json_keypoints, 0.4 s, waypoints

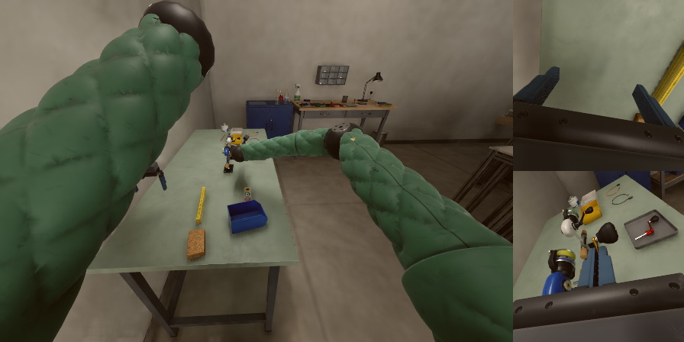R 1153 -42 160, 96 -5 -28, -11 -97 -23, 3. L 814 374 144, 0 0 -100, 0 -100 0, 110. Camera 157 -13 612, 84 -11 -53, -13 -99 0
{"right": {"points": [1037.9, -36.6, 193.7, 1154.3, -30.7, 162.8, 1151.7, -53.3, 157.5]}, "left": {"points": [814.2, 373.8, 263.7, 813.9, 309.2, 143.5, 814.0, 439.2, 143.9]}}

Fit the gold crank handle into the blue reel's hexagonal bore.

{"right": {"points": [1038.2, -30.8, 194.3, 1154.3, -27.1, 162.6, 1152.0, -46.5, 158.0]}, "left": {"points": [814.6, 374.0, 263.2, 814.3, 309.2, 143.1, 814.5, 439.2, 143.4]}}
